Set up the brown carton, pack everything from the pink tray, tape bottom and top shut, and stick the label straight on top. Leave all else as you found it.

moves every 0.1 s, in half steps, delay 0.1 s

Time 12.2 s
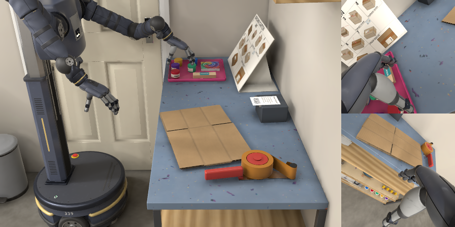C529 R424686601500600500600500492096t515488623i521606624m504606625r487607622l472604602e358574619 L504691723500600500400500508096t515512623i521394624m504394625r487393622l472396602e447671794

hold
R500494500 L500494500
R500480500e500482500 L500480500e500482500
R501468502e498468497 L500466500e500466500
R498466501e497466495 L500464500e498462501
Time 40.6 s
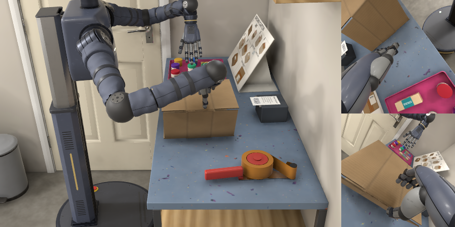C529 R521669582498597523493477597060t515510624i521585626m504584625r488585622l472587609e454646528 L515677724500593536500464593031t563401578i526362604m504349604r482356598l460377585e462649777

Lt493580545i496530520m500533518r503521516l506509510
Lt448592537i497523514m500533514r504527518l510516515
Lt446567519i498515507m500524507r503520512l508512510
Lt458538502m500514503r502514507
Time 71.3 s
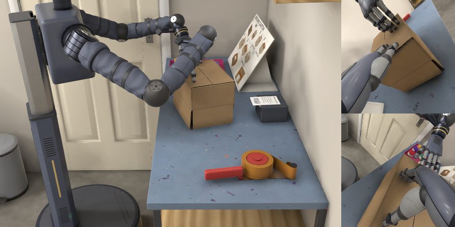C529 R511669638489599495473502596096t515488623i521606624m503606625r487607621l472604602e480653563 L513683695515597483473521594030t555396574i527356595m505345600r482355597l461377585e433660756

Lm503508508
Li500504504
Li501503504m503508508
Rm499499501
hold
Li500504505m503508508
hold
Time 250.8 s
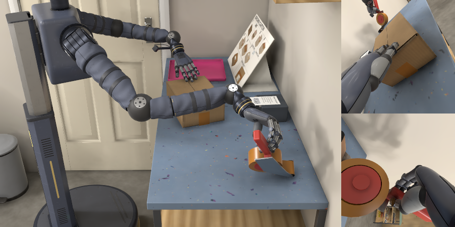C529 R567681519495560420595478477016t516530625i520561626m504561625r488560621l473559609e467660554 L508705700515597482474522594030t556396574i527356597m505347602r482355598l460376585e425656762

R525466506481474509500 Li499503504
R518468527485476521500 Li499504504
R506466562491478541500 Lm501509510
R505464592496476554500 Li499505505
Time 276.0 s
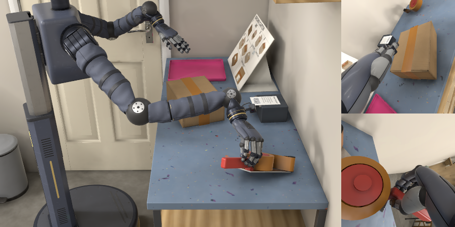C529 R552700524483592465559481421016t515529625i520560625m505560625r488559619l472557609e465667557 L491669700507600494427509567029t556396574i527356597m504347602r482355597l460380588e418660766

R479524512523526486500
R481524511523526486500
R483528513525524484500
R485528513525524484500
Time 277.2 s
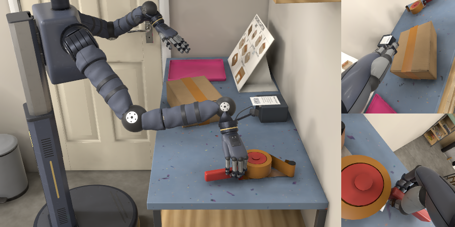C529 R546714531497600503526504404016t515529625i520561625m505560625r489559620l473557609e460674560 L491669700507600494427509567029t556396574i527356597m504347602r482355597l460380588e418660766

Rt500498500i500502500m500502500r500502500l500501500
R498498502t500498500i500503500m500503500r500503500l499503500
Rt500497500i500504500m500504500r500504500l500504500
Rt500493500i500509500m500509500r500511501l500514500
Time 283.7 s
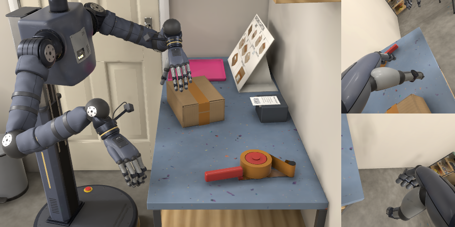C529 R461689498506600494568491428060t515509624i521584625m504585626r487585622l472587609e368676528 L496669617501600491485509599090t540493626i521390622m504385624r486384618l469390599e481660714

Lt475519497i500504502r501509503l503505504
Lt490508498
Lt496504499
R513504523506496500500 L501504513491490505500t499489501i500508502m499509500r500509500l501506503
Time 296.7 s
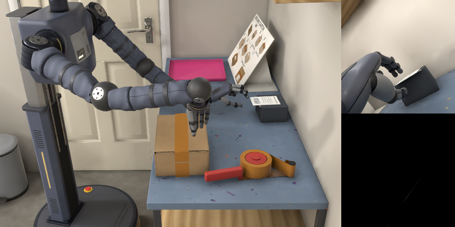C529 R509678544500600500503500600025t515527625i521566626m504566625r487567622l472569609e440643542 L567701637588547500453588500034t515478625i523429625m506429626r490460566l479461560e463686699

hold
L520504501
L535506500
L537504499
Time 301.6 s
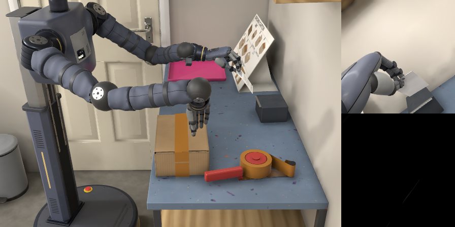C529 R509678544500600500503500600025t515527625i521566626m504566625r487567622l472569609e440643542 L556663632566573482430568521000t515458624i524447625m506448625r490457556l478458551e472675711

L397470448499554537500
L400476443496554534500
L407482439493556531500
L413488433492556527500
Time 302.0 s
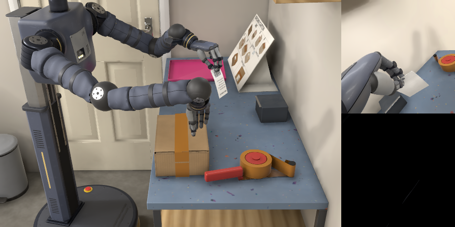C529 R509678544500600500503500600025t515527625i521566626m504566625r487567622l472569609e440643542 L530656617530586459430549552000t515458624i524447625m506448625r490457556l478458551e477667717

L423496426489558524500
L432502418487558521500
L447512410484558515500
L458518402481558506500
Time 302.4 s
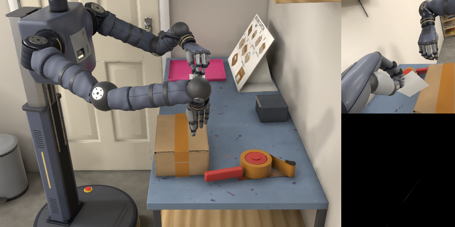C529 R509678544500600500503500600025t515527625i521566626m504566625r487567622l472569609e440643542 L514656599497584445452547574000t515458624i524447625m506448625r490457556l478458551e479665710

L476530394479554492500
L491540388474546478500
L498548398476528462500
L497550418479510451500
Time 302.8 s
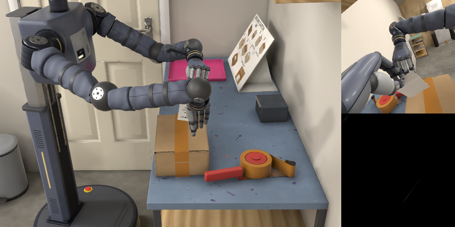C529 R510678544500600500503500600025t515527625i521566626m504566625r487567622l472569609e440643542 L511663577490576435486563576000t515458624i524447625m506448625r490457556l478458551e478668691

L496534452484502463500
hold
L501504499499498496500
hold
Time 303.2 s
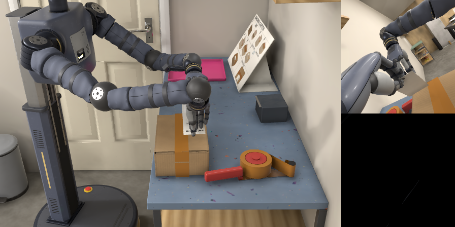C529 R509678544500600500503500600025t515527625i521566626m504566625r487567622l472569609e440643542 L511667570502572431498570572000t515458624i524447625m506448625r490457556l478458551e474672686

hold
L500500500
hold
hold
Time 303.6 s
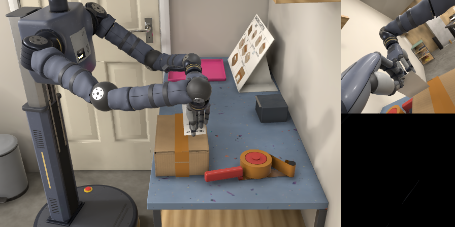C529 R509678544500600500503500600025t515527625i521566626m504566625r487567622l472569609e440643542 L511667570502572431498569572000t515458624i524447625m506448625r490457556l478458551e474672686

L500498500
hold
hold
hold
L497506503
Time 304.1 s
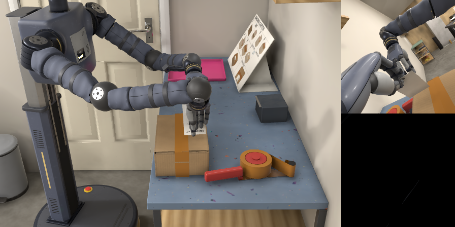C529 R509678544500600500503500600025t515527625i521566626m504566625r487567622l472569609e440643542 L511667570502572431498569572000t515458624i524447625m506448625r490457556l478458551e474672686

L496516504
L496534507
L498544510
L499540514
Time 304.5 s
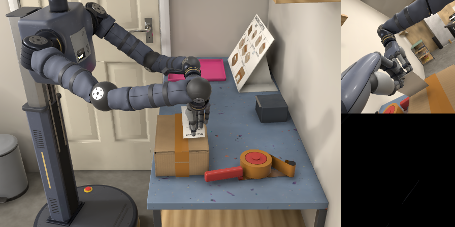C529 R509678544500600500503500600025t515527625i521566626m504566625r487567622l472569609e440643542 L510673571502572431498569572000t515458624i524447625m506448625r490457556l478458551e472675688

R500502503 L501532518
R499514520497500500500 L501526521
R499528537 L501526521
R498534545497500500500 L501536524
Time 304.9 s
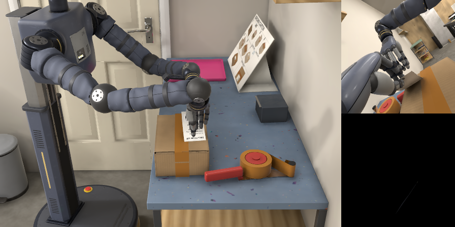C529 R509681548500600499503501600025t515527625i521566626m504566625r487567622l472569609e439647542 L510680576502572431498569572000t515458624i524447625m506448625r490457556l478458551e469679691

R500534544497500500500 L502546526
R500534533494500500500 L502544520
R499532520 L500536511
R500530511497500500500 L498522504
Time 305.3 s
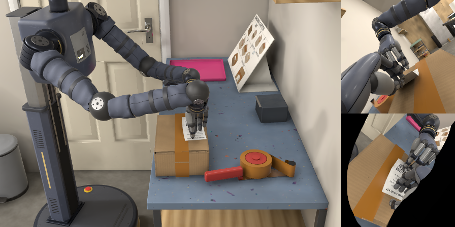C529 R509687554500600496503504600025t515527625i521566626m504566625r487567622l472569609e438653544 L511688580502572431498569572000t515458624i524447625m506448625r490457556l478458551e466682693

R500528506497500500500
R500526503497500500500
R501524501497500500500
R500520500i500501500
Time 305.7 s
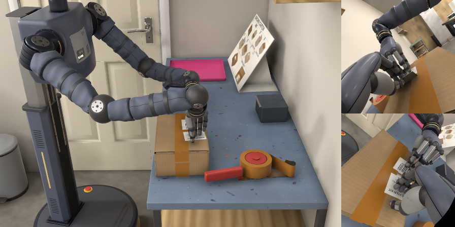C529 R509692556500600494503506600024t515527625i521564625m504566625r487567622l472569609e437656545 L510690580502572431498569572000t515458624i524447625m506448625r490457556l478458551e465683693

hold
hold
Ri500504501
Ri500505501m499500501 Lt501491497i499504498m499507496
Lt500497499i500501499m500502499
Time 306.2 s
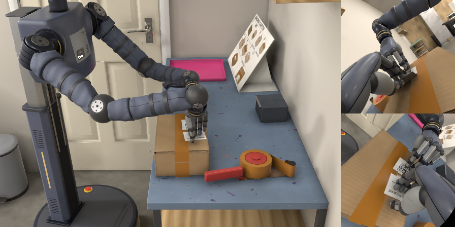C529 R509692556500600494503506600023t515527625i521564624m504566625r487567622l472569609e437656545 L510690580502572431498569572000t515458624i524447625m506448625r490457556l478458551e465683693

Ri500506502 Lt500501500i500499500m500499500
Lt500502500i500498500m500498500
Ri500507503m500501502 Lt500503500i500496500m500496500
Lt500504500i500495500m500495500
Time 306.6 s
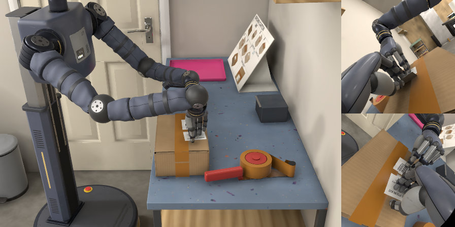C529 R509692556501600494503506600023t515527625i521564624m504566625r487567622l472569609e437656545 L510690580502572431498569572000t514460624i524445624m506446625r490457556l478458551e465683693

Ri501508502m500502501 Lt501507500i500495501m500493500r500502504l501502502
Lt501508500r500501504l500501503
Ri501509502 Lt501507500i500498501r500502507l501502505
Ri500509502 Ll500501503
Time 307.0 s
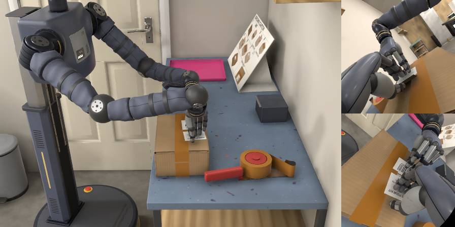C529 R509692556501600494503506600023t515527625i521564625m504566625r487567622l472569609e437656545 L510690580502572431498569572013t515468624i524440625m506439625r490459559l478459553e465683693

Lt501502500i500499500r500500504
Rm500501501 Lr500500502l500500502
Ri500509502 Lr500500502
Ri500510502 Lt501500500r500500502
Lt501499500r500500502l500500502
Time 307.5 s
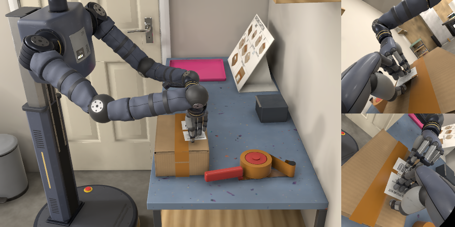C529 R509692556501600494503506600024t515527625i521565625m504567625r487567622l472569609e437656545 L510689580502572431498569572017t515470624i524439625m506438625r490459565l478460558e465683693

Rm501501501 L504500502
Ri500511502 L505500517t501498500
L504496534e503500535
Ri500510501 L507486554l501501501e504500551
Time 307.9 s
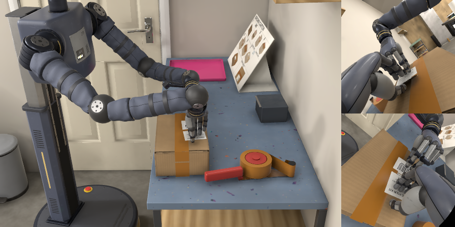C529 R509692556501600495503505600025t515527625i521567626m504567626r487567622l472569609e437656545 L510689582502572431498569572015t516469624i524439625m506438625r490459566l478460559e465683694

Ri500509501 L506478560t499499500e504498554
Rm500501500 L506462565e506492560
R500514497m500501500 L505444570e509482565
R499490499500502503500m499501500 L507436572e512478566
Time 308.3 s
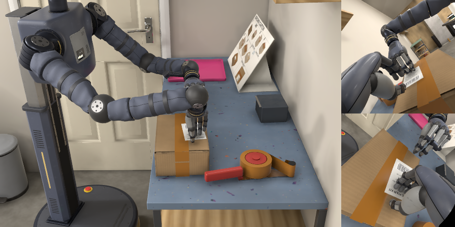C529 R509692556501600494503506600025t515527625i521567625m505567625r487567622l472569609e437656545 L511682596503572431498569572014t515468624i524439625m506438625r490460566l479461560e466683706

R500464503501502501500 L506440568e511478558
R503446521504500499500i500499500m500499500 L503462544
R501450543504500499500i500493499m500499500e506490503
R500472565506500500500i500492499e505506512
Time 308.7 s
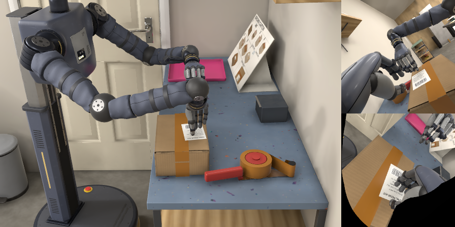C529 R509684559500600496504504600028t515527625i521574627m504567625r487567622l472569609e437655544 L512672607503572431498569572014t515468624i524439625m506438625r490460566l479461560e468678718

R504494575506500500500e505518520
R505516567506500500500
R504528548i500499500
R499536525503500500500
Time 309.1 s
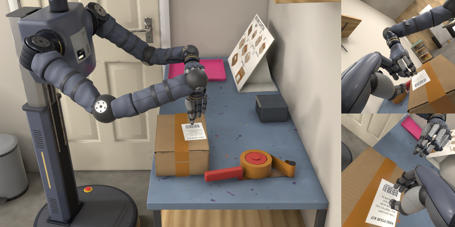C529 R510685574500600500504500600025t515527625i521567626m504566625r487567622l472569609e438659549 L512672607502572431498569572014t515468624i524439625m506438625r490460566l479461560e468678718

R500538508
R500542500503500500500
R500540500
R500524500497500500500
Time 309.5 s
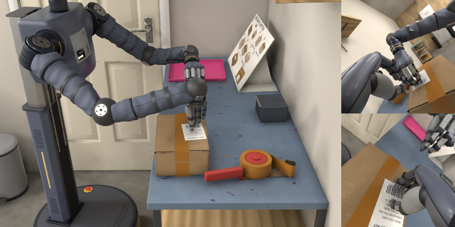C529 R510692575500600501504499600025t516527625i521567626m504566625r487567622l472569609e437662550 L511672607502572431498569572014t515468624i524439625m506438625r490460566l479461560e468678718

R499520501493500501500
R501518501489500502500
R500516500484500501500 L504502499
R500516497487500501500
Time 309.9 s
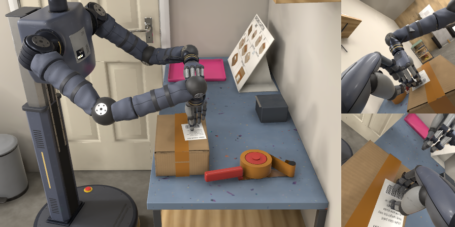C529 R510692576500600496504504600023t515527625i521565625m504565625r487567622l472569609e438661550 L511672607502572431498569572014t515468624i524439625m506438625r490460566l479461560e467678718

hold
Ri500503501
Rm500502501
Ri500504501
R499518493 L503502497
Ri500504501m500503500
Ri500505501
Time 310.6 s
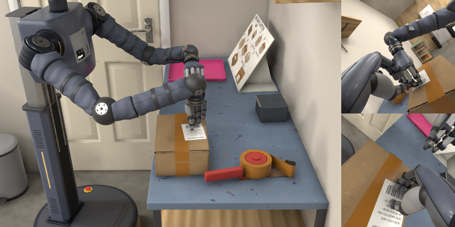C529 R510692576500600492504508600024t515527625i521565625m504566625r487567622l472569609e438661550 L511672608502572431498569572014t515468624i524439625m506438625r490460566l479461560e468678718

L504502496
Rm500502501 L506504495
Ri501505502m500501501
R500516494 L504502499
hold
